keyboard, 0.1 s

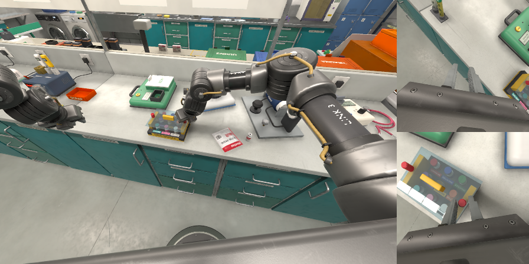R -67 487 505, -27 86 44, 86 0 51, 27. L -494 402 404, -26 80 54, 90 0 43, 26. Base. Camera 578, 0 76 65, 100 0 0

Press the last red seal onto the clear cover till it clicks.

R> r10
